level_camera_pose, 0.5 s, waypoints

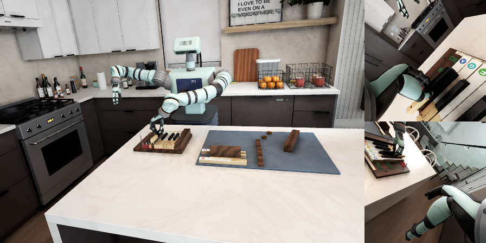R -437 329 1449, 0 100 0, -4 0 -100, 81, tips 13 -10 103, 20 89 104, 5 90 105. L -172 459 1190, -3 100 1, 96 3 -27, 6, tips 12 -29 104, 20 -48 105, 5 -48 105. Base. Camera 1450, -3 33 95, 100 8 0
R391582612500600500496500400081t500500500i500500500m500500500 L457615548497600501596503473006t500500500i500500500m500500500 B500500500

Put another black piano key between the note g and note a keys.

Rt500500499 L457615547498600500597502474000t502490497i498505498m500506497
